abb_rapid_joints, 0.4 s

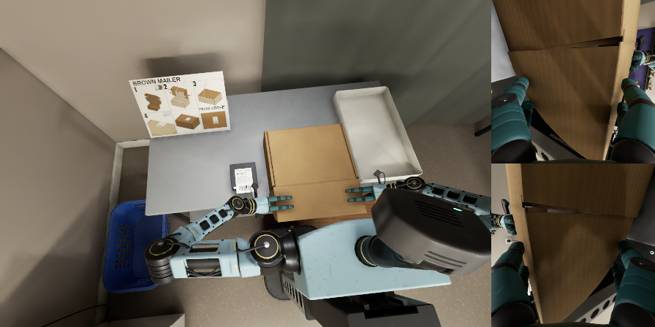R joints 66 97 -115 131 -40 32 -117, 256 -177 88, 8 83 -55, 11 -55 -83, 112, tips 19 -70 129, 19 66 131, -19 65 131, -19 -72 128. L joints 72 92 -121 135 -47 25 -109, 256 140 89, 8 -83 -55, -12 -55 83, 112, tips 19 69 130, 19 -66 131, -19 -66 131, -19 72 129. Torso joints 722. Base. Camera 73 272 1060, 37 -1 -93, -10 -99 -3
T_ROB_R: MoveAbsJ [66.1,97.2,-115.0,131.3,-40.1,32.3,-117.3], vmax, fine, tool0;
T_ROB_R: g_MoveTo 111.7;
T_ROB_R: Set_thumb [18.9,-69.7,129.4];
T_ROB_R: Set_index [18.6,66.2,130.9];
T_ROB_R: Set_middle [-18.6,65.4,131.3];
T_ROB_R: Set_ring [-18.6,-71.7,128.4];
T_ROB_L: MoveAbsJ [71.6,91.8,-121.3,134.6,-47.1,24.9,-108.6], vmax, fine, tool0;
T_ROB_L: g_MoveTo 111.7;
T_ROB_L: Set_thumb [18.5,69.3,129.5];
T_ROB_L: Set_index [18.6,-66.1,131.1];
T_ROB_L: Set_middle [-18.6,-66.4,130.9];
T_ROB_L: Set_ring [-18.6,71.6,128.8];
Set_torso [722.2];
Set_base [0.0,0.0,0.0];

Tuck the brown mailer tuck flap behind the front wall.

T_ROB_R: MoveAbsJ [66.2,98.3,-114.1,131.6,-41.2,33.3,-116.1], vmax, fine, tool0;
T_ROB_R: g_MoveTo 103.5;
T_ROB_R: Set_thumb [18.2,-62.3,132.7];
T_ROB_R: Set_index [18.6,65.4,131.1];
T_ROB_R: Set_middle [-18.6,65.7,131.2];
T_ROB_R: Set_ring [-18.6,-61.3,132.4];
T_ROB_L: MoveAbsJ [71.9,92.8,-120.7,134.9,-48.1,25.8,-107.4], vmax, fine, tool0;
T_ROB_L: g_MoveTo 103.2;
T_ROB_L: Set_thumb [18.6,63.1,132.4];
T_ROB_L: Set_index [18.6,-65.4,130.9];
T_ROB_L: Set_middle [-18.6,-65.5,130.9];
T_ROB_L: Set_ring [-18.6,61.0,132.9];
Set_base [0.0,-0.1,0.0];
